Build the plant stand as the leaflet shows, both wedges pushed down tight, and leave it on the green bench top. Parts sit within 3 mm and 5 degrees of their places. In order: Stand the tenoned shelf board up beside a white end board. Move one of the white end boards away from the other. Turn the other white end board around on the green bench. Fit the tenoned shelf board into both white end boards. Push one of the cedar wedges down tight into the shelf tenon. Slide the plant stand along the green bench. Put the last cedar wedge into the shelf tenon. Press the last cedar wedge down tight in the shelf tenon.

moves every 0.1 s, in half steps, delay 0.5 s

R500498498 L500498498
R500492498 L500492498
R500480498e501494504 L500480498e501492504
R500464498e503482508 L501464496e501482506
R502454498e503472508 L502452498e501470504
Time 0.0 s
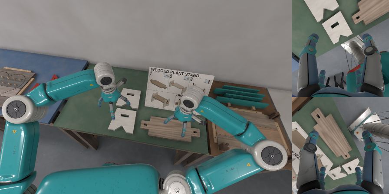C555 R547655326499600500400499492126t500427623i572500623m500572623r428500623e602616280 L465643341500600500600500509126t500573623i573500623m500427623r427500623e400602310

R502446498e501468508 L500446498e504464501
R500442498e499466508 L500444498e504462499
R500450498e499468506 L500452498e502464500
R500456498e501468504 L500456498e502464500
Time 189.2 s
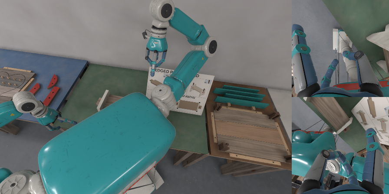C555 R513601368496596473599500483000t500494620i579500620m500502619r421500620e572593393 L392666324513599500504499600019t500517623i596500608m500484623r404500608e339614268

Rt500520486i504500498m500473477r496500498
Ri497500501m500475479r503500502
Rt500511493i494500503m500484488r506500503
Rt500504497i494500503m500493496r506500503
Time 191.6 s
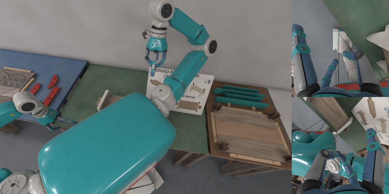C555 R513601368496596473599500483000t500494620i582500618m500502619r418500619e572593393 L392666324513599500504499600019t500517623i596500608m500484623r404500608e339614268

Ri503500499r497500499
Rt500501499i508500496m500499499r492500496
Rt500512493i508500496m500484489r491500496
Rt500520486i504500498m500473478r496500498
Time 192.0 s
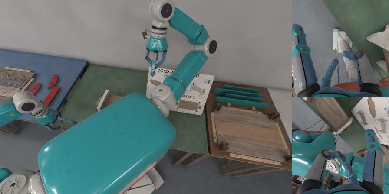C555 R513601368496596473599500483000t500494620i576500621m500503619r424500622e572593393 L392666324513599500504499600019t500517623i596500608m500484623r404500608e339614268

Ri497500501m500475478r502500501
Rt500512492i494500503m500484488r505500503
Rt500505497i494500503m500493496r506500503
Rt500498501i494500503m500503502r506500503
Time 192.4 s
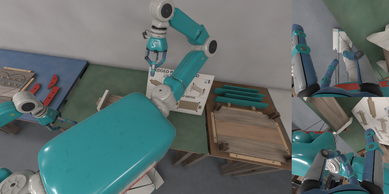C555 R513601368496596473599500483000t500493620i581500619m500503619r419500619e572593393 L392666324513599500504499600019t500517623i596500608m500484623r404500608e339614268

Rt500497501i497500501m500504502r501500500
Ri503500498r497500498
Rt500501499i508500496m500499499r493500496
Rt500512493i509500496m500484489r493500496
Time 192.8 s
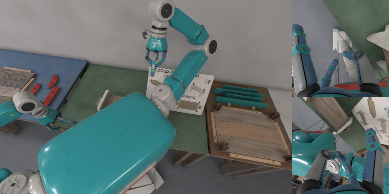C555 R513601368496596473599500483000t500494620i578500621m500502619r421500621e572593393 L392666324513599500504499600019t500517623i596500608m500484623r404500608e339614268

Rt500521486i504500498m500473477r497500498
Ri497500502r503500502
Rt500512492i494500503m500484488r506500503
Rt500505496i494500503m500493495r506500503
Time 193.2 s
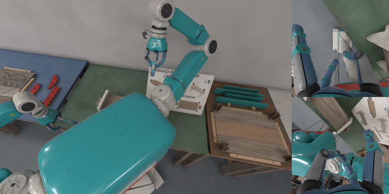C555 R513601368496596473599500483000t500491621i578500620m500505620r421500620e572593393 L392666324513599500504499600019t500517623i596500608m500484623r404500608e339614268

Rt500498501i494500503m500502502r506500503
Rt500497501i497500501m500504502r503500501
Ri503500498r497500498
Rt500501499i508500496m500499499r492500496
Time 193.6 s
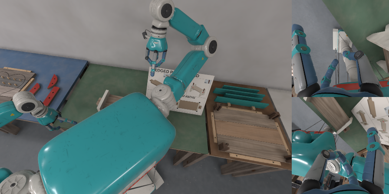C555 R513601368496596473599500483000t500495620i580500620m500502619r420500620e572593393 L392666324513599500504499600019t500517623i596500608m500484623r404500608e339614268

Rt500512493i509500496m500484489r491500496
Rt500520486i504500498m500473477r496500498
Ri497500502m500476479r504500502
Rt500511492i494500503m500484488r506500503
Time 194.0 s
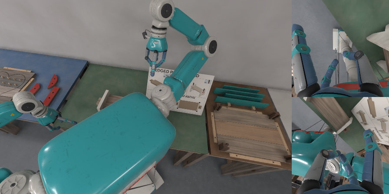C555 R513601368496596473599500483000t500492621i575500622m500505620r425500622e572593393 L392666324513599500504499600019t500517623i596500608m500484623r404500608e339614268

Rt500504497i494500503m500494496r506500503
Rt500497501i494500503m500503502r506500503
Ri498500501m500504502r503500501
Ri503500498r497500498
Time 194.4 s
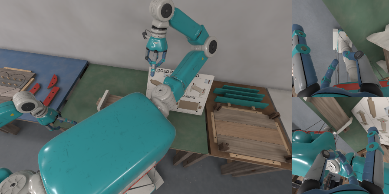C555 R513601368496596473599500483000t500494620i583500618m500502618r417500618e572593393 L392666324513599500504499600019t500517623i596500608m500484623r404500608e339614268

Rt500502498i507500496m500498498r492500496
Rt500512492i507500496m500483488r492500496
Rt500521486i503500498m500473477r496500498
Rt500518488i496500502m500476480r504500502
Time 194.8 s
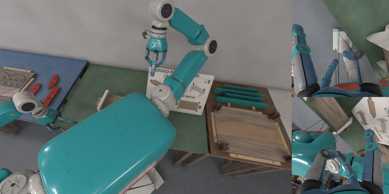C555 R513601368496596473599500483000t500492621i576500622m500503620r424500622e572593393 L392666324513599500504499600019t500517623i596500608m500484623r404500608e339614268

Rt500511493i494500503m500485489r506500503
Rt500504497i494500503m500494496r506500503
Rt500497501i494500503m500503502r506500503
Rt500497501i498500501m500504502r502500501
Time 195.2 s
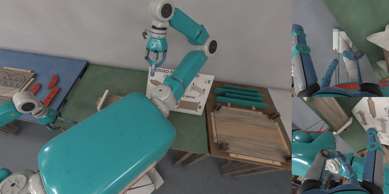C555 R513601368496596473599500483000t500494619i582500619m500502618r418500619e572593393 L392666324513599500504499600019t500517623i596500608m500484623r404500608e339614268

Ri504500498r496500498
Rt500503499i508500496m500496499r492500496
Rt500513493i508500496m500482488r492500496
Rt500521485i504500498m500472476r497500498
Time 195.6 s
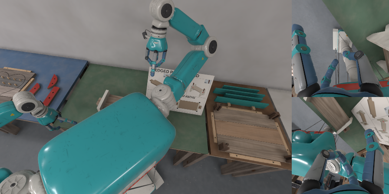C555 R513601368496596473599500483000t500493620i576500622m500503619r424500622e572593393 L392666324513599500504499600019t500517623i596500608m500484623r404500608e339614268

Rt500518487i496500502m500475478r504500502
Rt500511492i494500503m500483487r506500503
Rt500505497i494500503m500493495r506500503
Rt500498501i494500503m500503502r506500503
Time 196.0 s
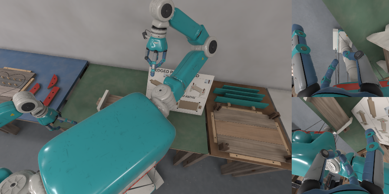C555 R513601368496596473599500483000t500493620i580500620m500504620r420500620e572593393 L392666324513599500504499600019t500517623i596500608m500484623r404500608e339614268

Rt500497501i498500501r502500501
Ri504500498m500502501r496500498
Rt500504497i508500496m500494496r492500496
Rt500514491i508500496m500481485r492500496
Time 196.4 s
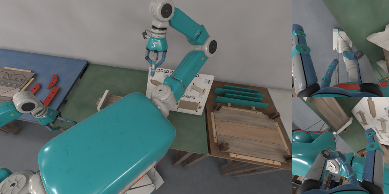C555 R513601368496596473599500483000t500494620i578500621m500502619r422500621e572593393 L392666324513599500504499600019t500517623i596500608m500484623r404500608e339614268

Rt500521484i503500499m500473474r497500499
Rt500516488i496500502m500478481r505500502
Rt500509493i494500503m500487490r506500503
Rt500502498i494500503m500496498r506500503
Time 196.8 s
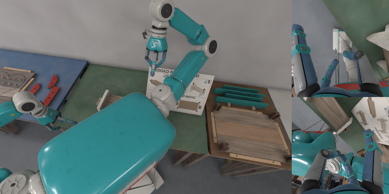C555 R513601368496596473599500483000t500492621i579500621m500504620r422500621e572593393 L392666324513599500504499600019t500517623i596500608m500484623r404500608e339614268

R500498500500504500500t500496502i494500503m500504503r506500503
R497498505497516497500i499500500m500504503r501500500
R496500514494530493500t500498501i504500497r495500497
R494502522493544492500t500505497i509500495m500494496r491500495
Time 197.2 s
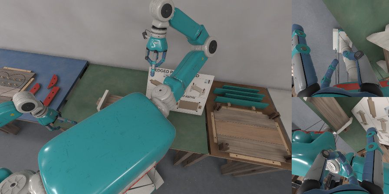C555 R513601368496596473599500483000t500494619i579500621m500502618r422500621e572593393 L392666324513599500504499600019t500517623i596500608m500484623r404500608e339614268

R493504530492558490500t500516491m500480485r492500496
R493508539490570484500t500522484i503500499m500471474r498500499
R497512549489582482500t500517489i494500503m500477481r505500503
R502516558486594478500t500510494i494500503m500485490r506500503
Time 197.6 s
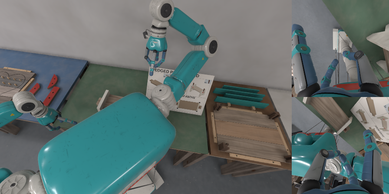C555 R512601369495596472596497472001t500491621i576500622m500505621r424500622e572593392 L392666324513599500504499600019t500517623i596500608m500484623r404500608e339614268

R512520565484604477500t500503498i494500503m500495497r506500503
R522526572486612474500t500497501i494500503m500503502r506500503e530484454
R535532578485618471500i499500500r501500500e527486455
R546536576485618471500i505500498r495500498e525488454
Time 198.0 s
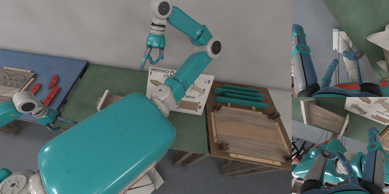C555 R511603378490594468569483429000t500495620i582500619m500502619r419500619e577592387 L392666324513599500504499600019t500517623i596500608m500484623r404500608e339614268

R564542576484622468500t500504497i509500495m500494496r491500495e524488452
R578542569485620466500t500514491m500481485e520486452
R588540563486618467500t500521484i502500499m500473474r498500499e518484451
R597540553488614468500t500516488i494500503m500478481r506500503e516484452
